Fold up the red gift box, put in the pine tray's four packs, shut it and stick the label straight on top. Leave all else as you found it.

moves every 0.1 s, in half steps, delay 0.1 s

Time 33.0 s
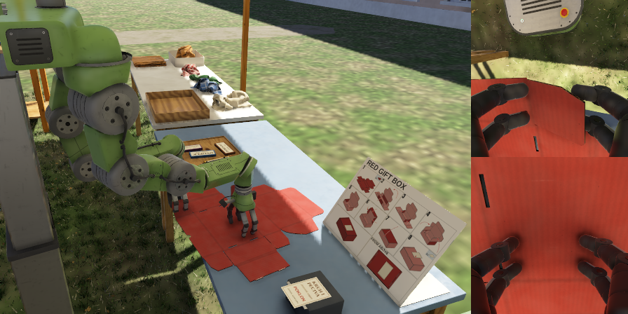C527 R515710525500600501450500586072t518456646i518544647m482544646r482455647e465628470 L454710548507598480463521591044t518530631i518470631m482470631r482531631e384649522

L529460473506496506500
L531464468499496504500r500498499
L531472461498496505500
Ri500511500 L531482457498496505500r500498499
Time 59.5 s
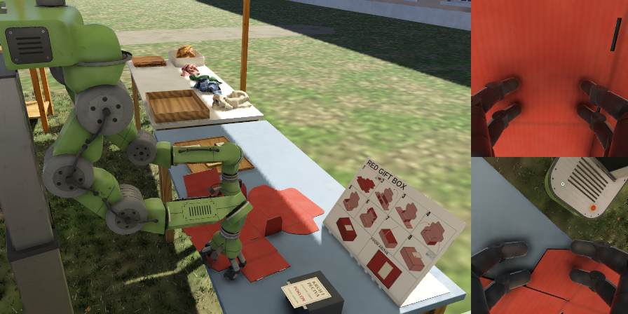C527 R497714473483598508412481543044t519470630i518530631m482531631r482470630e439635440 L503710546501600500450500587072t518544646i518456646m482456646r482545646e428637532

R495502504r500500502 Li500497502m500499501r500502501
R495500504
R497494503t499500501
R498486505r500502501
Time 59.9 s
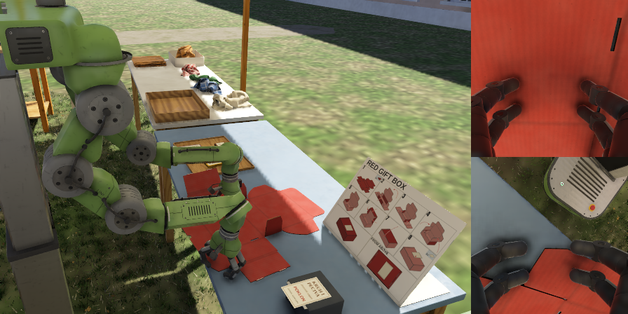C527 R497713474482598509412480543045t519469631i518530631m482531631r482467631e439635439 L503710546501600500450500587072t518544646i518456647m482456647r482544647e428637532

R496472508r500504500
R495462510t500500499r500505499
R493460515r500506498
R490464519501498502500r500507498
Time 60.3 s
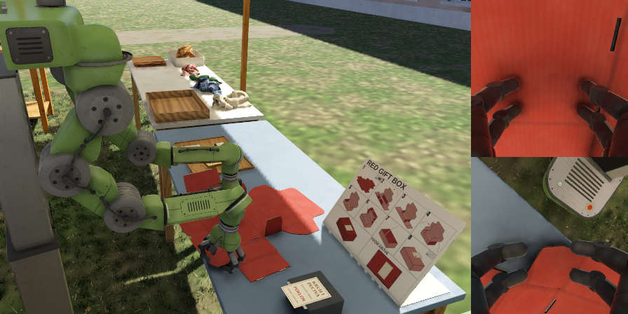C527 R496707474482598509412480543045t518469631i518530631m482531631r482465633e438634439 L503710546501600500451500587072t518544646i518456647m482456647r482545647e428637532

R487468524r500508497
R488476521r500509497 Lm500498500
R501496497r500509498
R515520471r500508499 Li500496501r500501500
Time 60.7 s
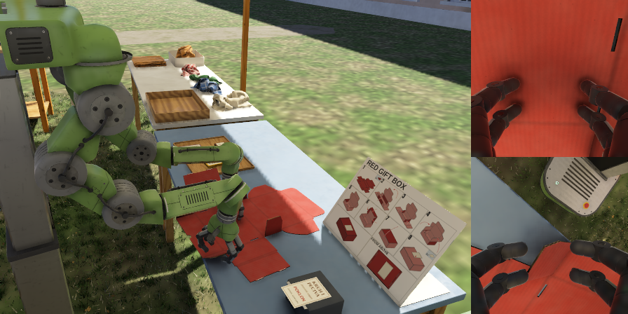C527 R495701477482598509412480543045t518469630i518530631m482531631r482468630e437631439 L504710546501600500451500587072t518544646i518456647m482456647r482545647e428637532

R521548465r500503500
R517564471r500497501
R509546484
R504516492r500496501
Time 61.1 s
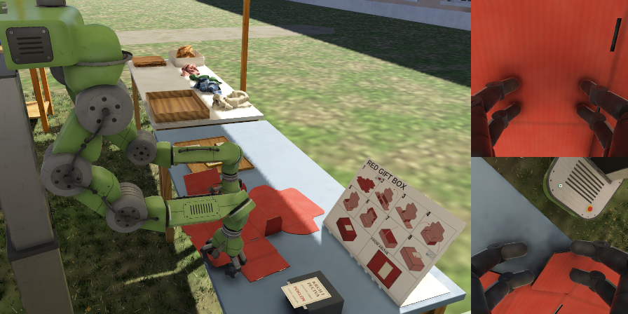C527 R498711471480598509412479542045t518469630i518530631m482531631r482472630e439634440 L503710546501600500451500587073t518544646i518455647m482455647r482544647e428637532

R499502498
hold
Li500497500m500500499
R501500502
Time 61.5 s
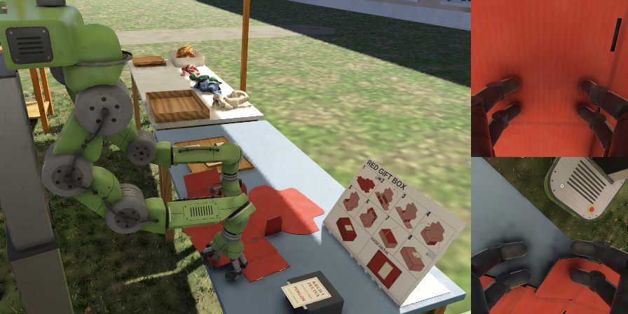C527 R498712471481598509412479542045t518469630i518530631m482531631r482470631e439635440 L503710546501600500451500587073t518544646i518455647m482455647r482545646e428637532

R496504508
R489510517 Lm500500501
R485510522500502500500 Li500497501
R484502527 Lr500501501
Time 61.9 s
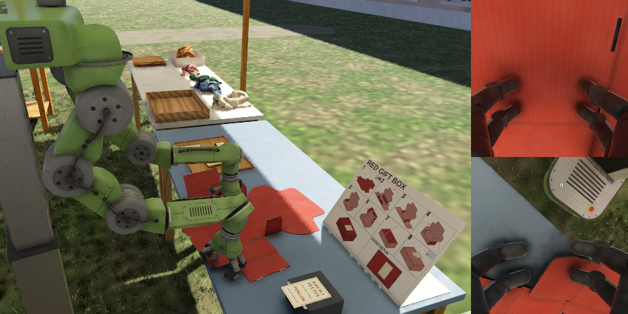C527 R497714473481598509412479542045t518469630i518530631m482531631r482470631e439635440 L504710546500600500451500587073t518544646i518456646m482455646r482545646e428637532

R482494528499504496500
R485484529497508492500 Lm500501500
R485472529497512492500 Li500497501
R485458529499514496500
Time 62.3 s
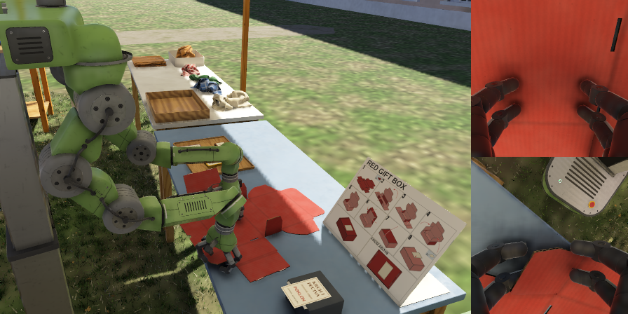C527 R494711478485599508413483546045t518469630i518530631m482531631r482469631e437635439 L503710546501600500451500587073t518544646i518455646m482455646r482545647e428637532

R484454533499514498500
R482458540500514500500r500501499 Lr500500501
R478466546501514502500 Li500497502
R475476549501514502500r500502499
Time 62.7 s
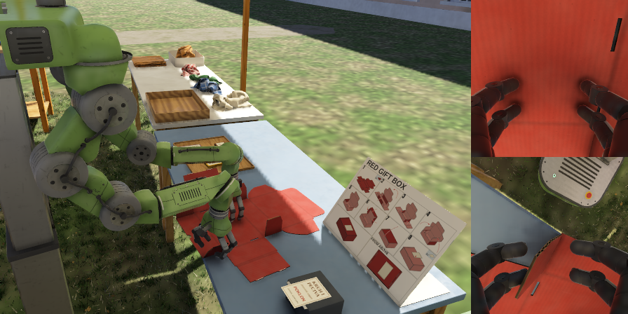C527 R490702486488599508418485556045t518469630i518530631m482531631r482468631e435632438 L504710546501600500451500587073t518544646i518456646m482455646r482545647e428637532

R474490547501510502500
R476502545500508500500
R481514543501518502500
R488528538503540503500r500502499
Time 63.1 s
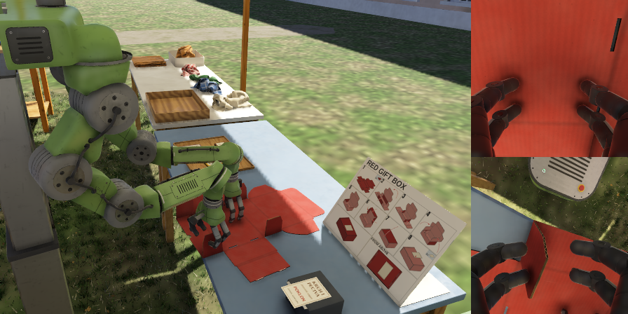C527 R485701496489599509423485562045t518469630i518530631m482531631r482469631e436630438 L503710546501600500451500587073t518544646i518456647m482456646r482544647e428637532

R494536536503552503500 Li500497501
R494536532503550501500 Lr500500499
R494534525499534498500r500501500
R493536517497516497500
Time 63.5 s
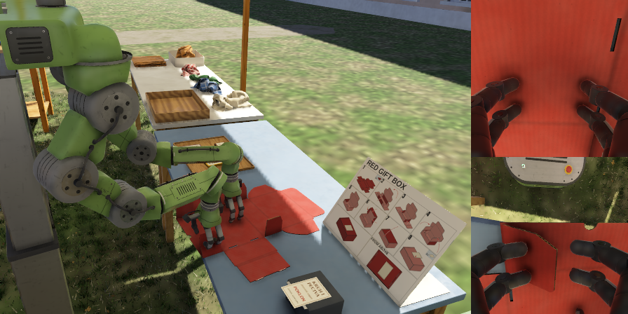C527 R484708503491599514449483584045t518469630i518530631m482531631r482471630e437632440 L503710546501600500451500587073t518544646i518455647m482456646r482544647e428637532

R496530512497504497500r500500501
R496520506 Lr500500501
R501498497 Li500498501
R507476483t501500502r500499502
